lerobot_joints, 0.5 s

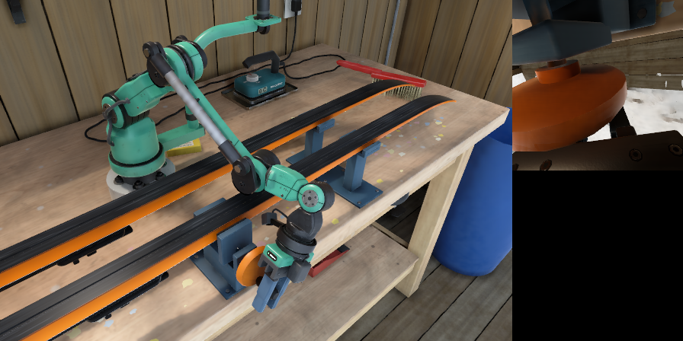R joints -13 54 129 -29 96 11, 407 1 41, 0 -50 -87, 0 87 -50, 18. Camera 670 -234 551, -62 51 -60, 64 77 0
{"j1.pos": -12.6, "j2.pos": 53.7, "j3.pos": 129.2, "j4.pos": -29.5, "j5.pos": 96.1, "j6.pos": 11.0, "grip.pos": 23}

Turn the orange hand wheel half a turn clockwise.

{"j1.pos": -12.7, "j2.pos": 53.5, "j3.pos": 128.6, "j4.pos": -29.4, "j5.pos": 96.2, "j6.pos": 11.0, "grip.pos": 97}
